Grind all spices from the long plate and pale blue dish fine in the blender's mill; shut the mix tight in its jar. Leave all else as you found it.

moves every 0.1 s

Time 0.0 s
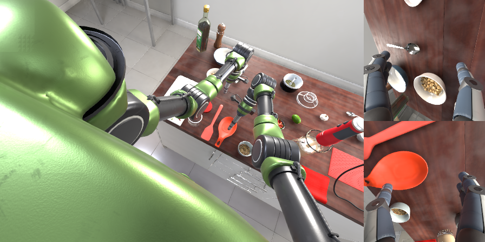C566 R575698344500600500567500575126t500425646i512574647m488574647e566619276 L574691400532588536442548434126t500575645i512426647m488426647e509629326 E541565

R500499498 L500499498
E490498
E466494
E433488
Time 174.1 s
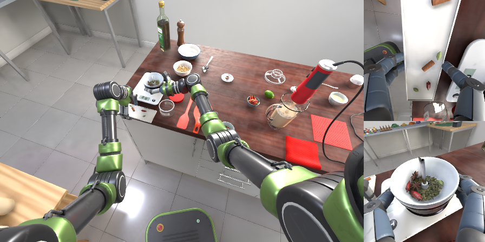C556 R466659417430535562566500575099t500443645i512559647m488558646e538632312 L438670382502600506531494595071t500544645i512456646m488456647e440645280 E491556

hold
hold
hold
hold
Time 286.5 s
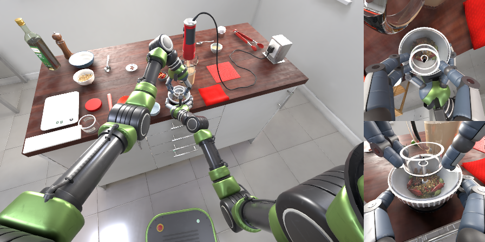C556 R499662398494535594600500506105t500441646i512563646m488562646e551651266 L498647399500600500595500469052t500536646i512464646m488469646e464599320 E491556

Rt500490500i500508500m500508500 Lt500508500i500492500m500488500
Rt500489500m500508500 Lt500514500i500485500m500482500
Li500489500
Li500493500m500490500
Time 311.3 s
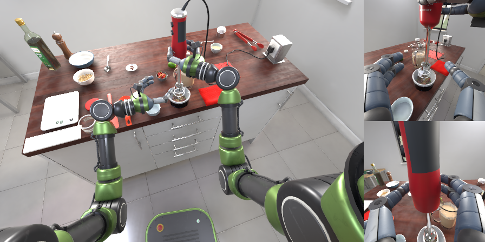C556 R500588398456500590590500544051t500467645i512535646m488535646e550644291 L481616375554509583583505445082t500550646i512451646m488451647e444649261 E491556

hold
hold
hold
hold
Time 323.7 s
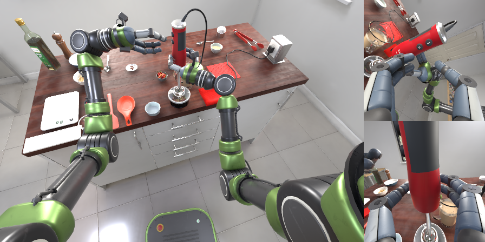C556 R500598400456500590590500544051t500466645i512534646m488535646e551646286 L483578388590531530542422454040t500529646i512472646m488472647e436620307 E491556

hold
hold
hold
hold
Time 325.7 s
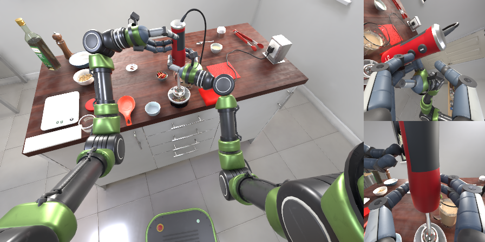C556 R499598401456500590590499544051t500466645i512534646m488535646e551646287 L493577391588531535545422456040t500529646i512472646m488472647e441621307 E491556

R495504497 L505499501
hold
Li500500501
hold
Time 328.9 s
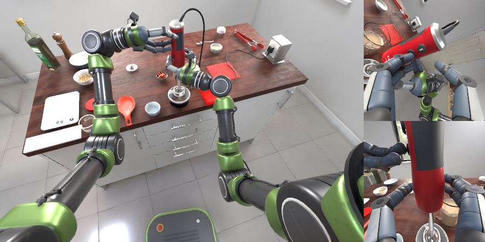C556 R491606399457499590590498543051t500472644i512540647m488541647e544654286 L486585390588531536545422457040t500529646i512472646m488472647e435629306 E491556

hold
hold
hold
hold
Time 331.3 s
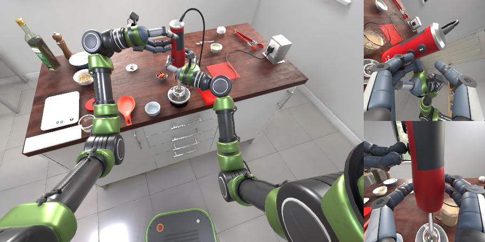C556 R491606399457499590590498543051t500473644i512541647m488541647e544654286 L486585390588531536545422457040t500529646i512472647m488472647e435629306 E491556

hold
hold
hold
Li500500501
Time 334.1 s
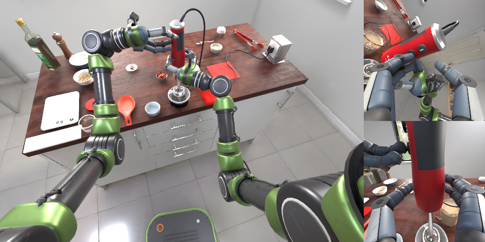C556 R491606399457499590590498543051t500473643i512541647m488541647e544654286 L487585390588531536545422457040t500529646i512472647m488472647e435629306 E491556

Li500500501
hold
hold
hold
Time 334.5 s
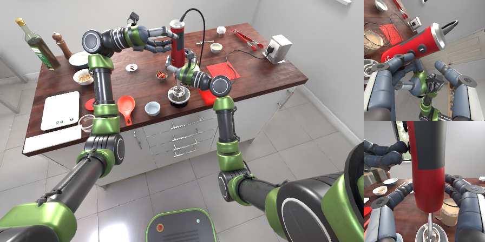C556 R491606399457499590590498543051t500473643i512541647m488541647e544654286 L486585390588531536545422457040t500529646i512472647m488472647e435629306 E491556

hold
hold
hold
hold
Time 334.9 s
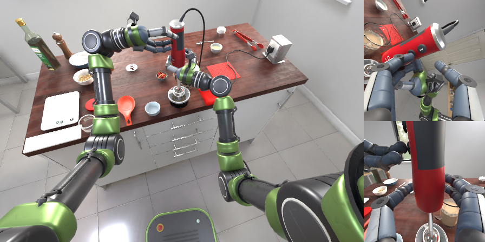C556 R491606399457499590590498543051t500473643i512541647m488541647e544654286 L486585390588531536545422457040t500529646i512472647m488472647e435629306 E491556

hold
hold
hold
hold
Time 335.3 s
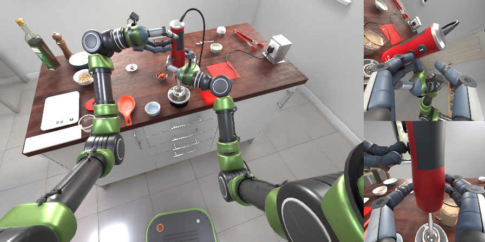C556 R491606399457499590590498543051t500473643i512541647m488541647e544654286 L486585390588531536545422457040t500529646i512472647m488472647e435629306 E491556

hold
hold
hold
hold
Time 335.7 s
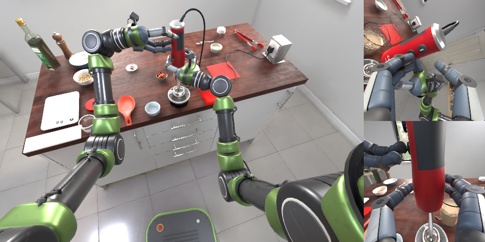C556 R491606399457499590590498543051t500473643i512541647m488541647e544654286 L487585390588531536545422457040t500529646i512472647m488472647e435629306 E491556

hold
hold
hold
hold
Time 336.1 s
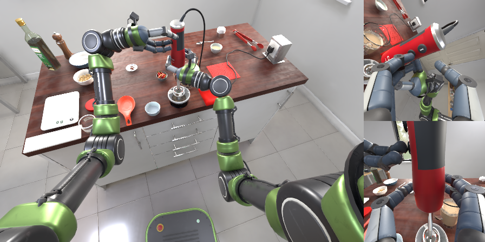C556 R491606399457499590590498543051t500473643i512541647m488541647e544654286 L486585390588531536545422457040t500529646i512472647m488472647e435629306 E491556

hold
hold
hold
hold
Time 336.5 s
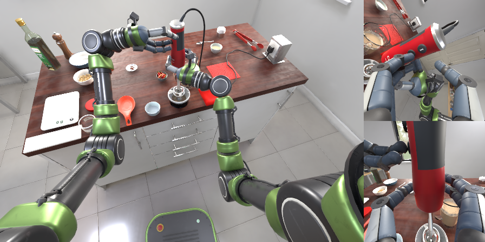C556 R491606399457499590590498543051t500473643i512541647m488541647e544654286 L486585390588531536545422457040t500529646i512472647m488472647e435629306 E491556

hold
Li500499500
hold
hold
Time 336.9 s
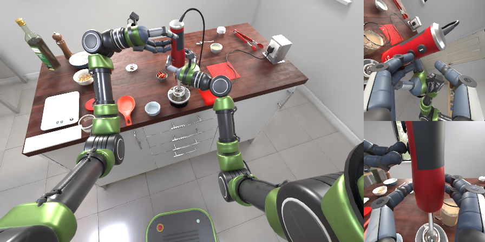C556 R491607399457499590590498543051t500473643i512541647m488541647e544654285 L487585390588531536545422457040t500529646i512472646m488472647e435629306 E491556

hold
Li500500501
hold
hold
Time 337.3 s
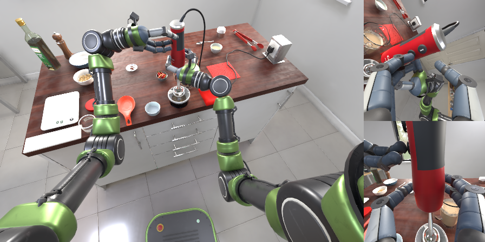C556 R491607399457499590590498543051t500473643i512541647m488541647e544654286 L487585390588531536545422457040t500529646i512472646m488472647e435629306 E491556

hold
hold
hold
hold
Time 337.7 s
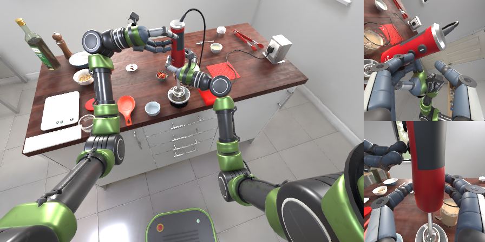C556 R491607399457499590590498543051t500473643i512541647m488541647e544654286 L487585390588531536545422457040t500529646i512472646m488472647e435629306 E491556

Li500500501
hold
hold
hold
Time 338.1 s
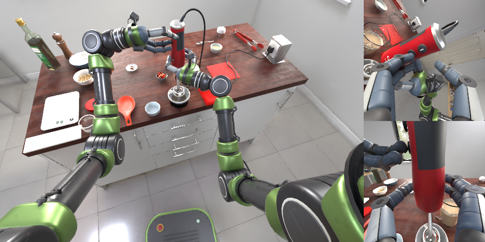C556 R491607399457499590590498543051t500473643i512541647m488541647e544654286 L486585390588531536545422457040t500529646i512472646m488472647e435629306 E491556

hold
Li500500501
hold
hold
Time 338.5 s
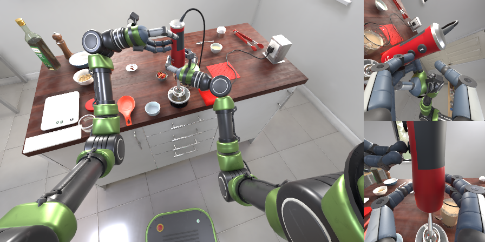C556 R491607399457499590590498543051t500473643i512541647m488541647e544654286 L486585390588531536545422457040t500529646i512472647m488472647e435629306 E491556

hold
hold
hold
hold
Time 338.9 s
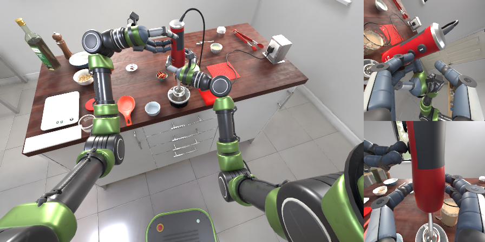C556 R491607399457499590590498543051t500473643i512541647m488541647e544654285 L486585390588531536545422457040t500529646i512472647m488472647e435629306 E491556

hold
hold
hold
hold
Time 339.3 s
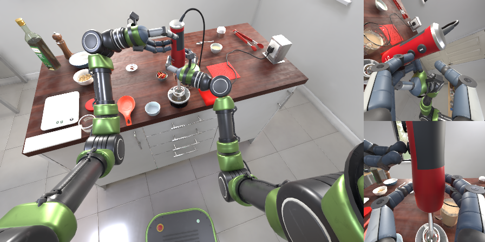C556 R491607399457499590590498543051t500473643i512541647m488541647e544654285 L486585390588531536545422457040t500529646i512472647m488472647e435629306 E491556

hold
hold
hold
hold
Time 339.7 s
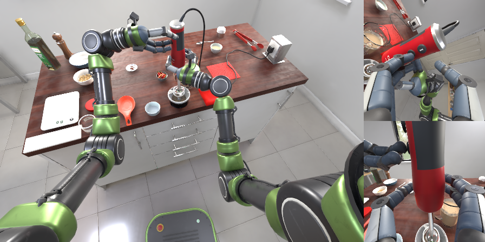C556 R491607399457499590590498543051t500473643i512541647m488541647e544654285 L487585390588531536545422457040t500529646i512472647m488472647e435629306 E491556

hold
hold
hold
hold
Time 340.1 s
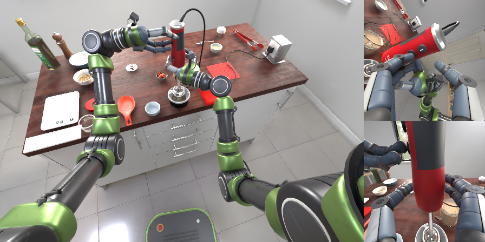C556 R491607399457499590590498543051t500473643i512541647m488541647e544654285 L486585390588531536545422457040t500529646i512472647m488472647e435629306 E491556

hold
hold
hold
hold
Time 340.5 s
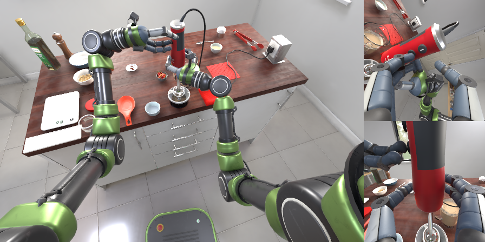C556 R491607399457499590590498543051t500473643i512541647m488541647e544654286 L487585390588531536545422457040t500529646i512472647m488472647e435629306 E491556

hold
hold
hold
hold
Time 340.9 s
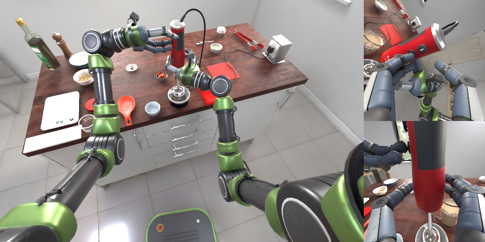C556 R491607399457499590590498543051t500473643i512541647m488541647e544654286 L486585390588531536545422457040t500529646i512472647m488472647e435629306 E491556

hold
hold
hold
hold
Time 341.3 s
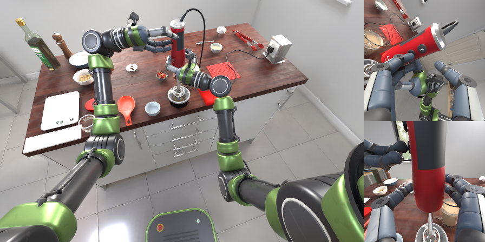C556 R491607399457499590590498543051t500473643i512541647m488541647e544654285 L486585390588531536545422457040t500529646i512472647m488472647e435629306 E491556

hold
hold
hold
hold
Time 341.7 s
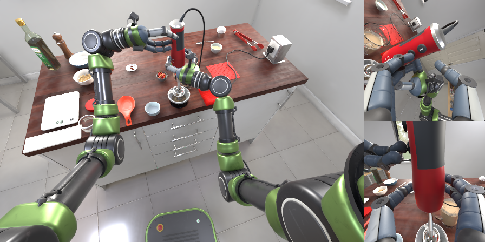C556 R491607399457499590590498543051t500473643i512541647m488541647e544654285 L486585390588531536545422457040t500529646i512472647m488472647e435629306 E491556

hold
hold
hold
hold
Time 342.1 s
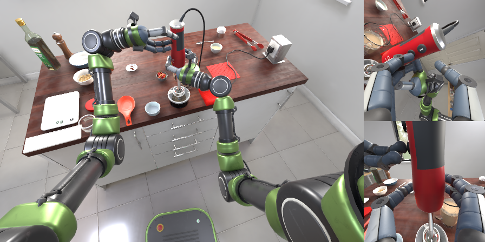C556 R491607399457499590590498543051t500473643i512541647m488541647e544654285 L486585390588531536545422457040t500529646i512472647m488472647e435629306 E491556

hold
hold
hold
hold
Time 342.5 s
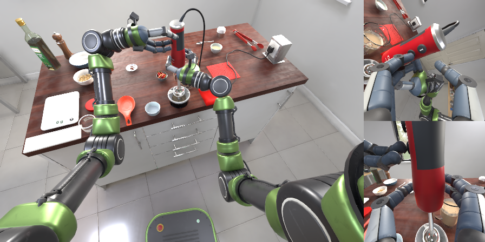C556 R491607399457499590590498543051t500473643i512541647m488541647e544654285 L487585390588531536545422457040t500529646i512472647m488472647e435629306 E491556

hold
hold
hold
hold
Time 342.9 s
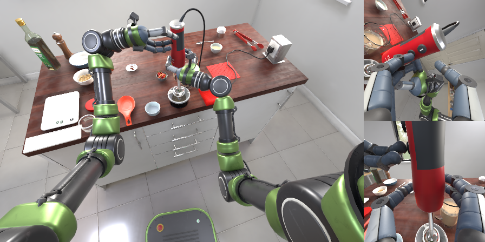C556 R491607399457499590590498543051t500473643i512541647m488541647e544654285 L487585390588531536545422457040t500529646i512472647m488472647e435629306 E491556

hold
R495511497 L503500500
R494513496 L505499501
hold
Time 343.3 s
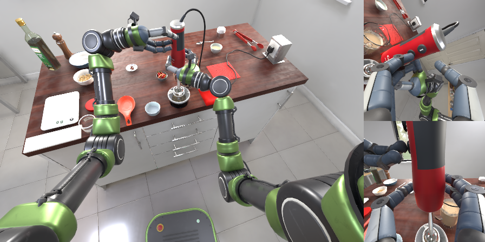C556 R491607399457499590590498543051t500473643i512542647m488541647e544654285 L487585390588531536545422457040t500529646i512472647m488472647e435629306 E491556

R494513496
hold
Li500501500
hold
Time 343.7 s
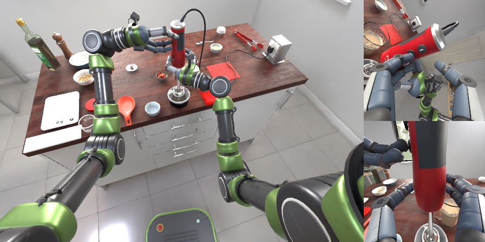C556 R491607399457499590590497543051t500474643i512543647m488542647e544654285 L487585391588532536546422457040t500529646i512471646m488472647e435629306 E491556

Li500501501
Li500502501
L502500501
hold
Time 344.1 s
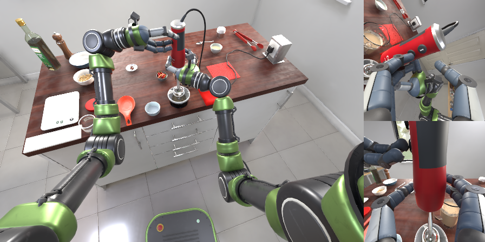C556 R491607399457499590590497543051t500475643i512543647m488542647e544654285 L487585391588532536546422457040t500529646i512472646m488472647e435629306 E491556

hold
Li500502501
hold
hold
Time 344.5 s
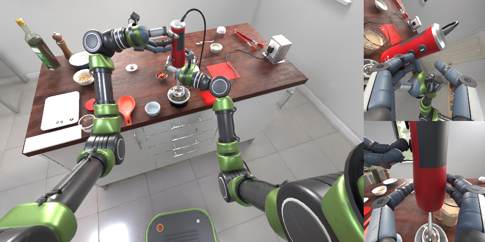C556 R491607399457499590590497543051t500475643i512543647m488542647e544654285 L487585391588531536545422457040t500529646i512472646m488472647e435629306 E491556

hold
hold
hold
Li500501501
